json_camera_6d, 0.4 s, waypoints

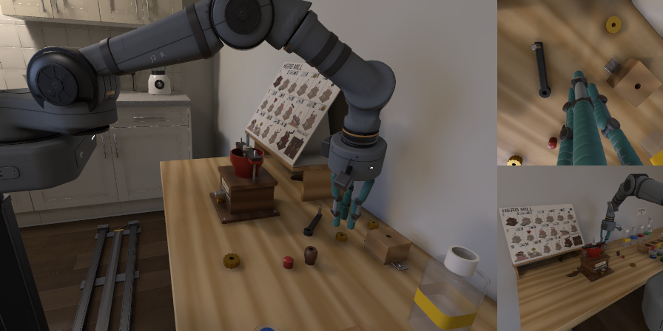R 214 121 628, 4 85 53, 98 -14 15, 20. Base. Camera 381, 4 -93 -36
{"arm": {"position": [0.214, 0.121, 0.628], "rotation": [-0.200, -0.509, 0.837, 0.979, -0.140, 0.148], "gripper": 0.020}, "base": [0.000, 0.000, 0.000]}

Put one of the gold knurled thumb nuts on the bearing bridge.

{"arm": {"position": [0.214, 0.125, 0.626], "rotation": [-0.296, -0.354, 0.887, 0.955, -0.078, 0.287], "gripper": 0.037}, "base": [0.000, 0.000, 0.000]}
